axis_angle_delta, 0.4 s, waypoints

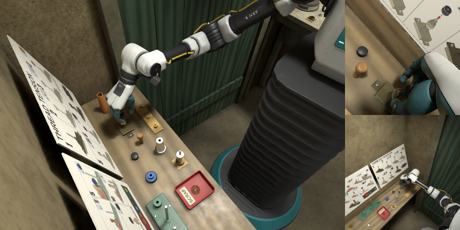R 500 -465 91, 0 -1 -100, 100 10 0, 21, tips 15 22 124, 15 72 126, 6 43 73, -10 40 65, -21 39 58. Base. Camera 727 17 774, -41 -43 -80, -71 71 -1

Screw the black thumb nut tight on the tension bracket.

position: -0.9 -3.2 0.0; rotation: 0.96 0.29 0.02 0.1; gripper: 2.0; thumb: 0.0 0.1 0.0; index: 0.0 -0.1 -0.1; middle: 0.0 0.0 0.1; ring: 0.0 0.0 0.1; little: 0.0 0.0 0.1
base: 0.0 0.0 0.1
